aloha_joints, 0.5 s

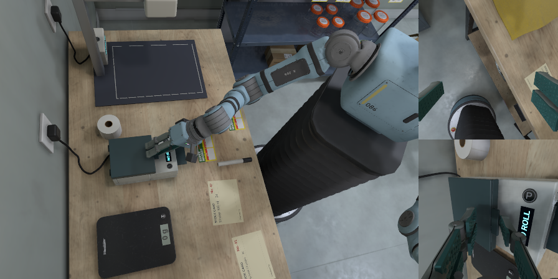R joints 27 34 93 4 -86 130, 509 -496 1014, 49 -49 -72, -51 51 -70, 35. L joints 56 4 76 13 -114 -158, 565 206 1070, 30 -15 -94, 27 -93 24, 120. Torso joints 420. Camera 755 -302 1800, -43 -10 -90, -54 82 17
[0.981, 0.077, 1.319, 0.233, -1.985, -2.759, 1.00, 0.469, 0.586, 1.623, 0.067, -1.508, 2.261, 0.29, 0.420]

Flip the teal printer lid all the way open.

[0.981, 0.076, 1.318, 0.233, -1.985, -2.759, 1.00, 0.522, 0.616, 1.671, 0.066, -1.543, 2.227, 0.29, 0.420]
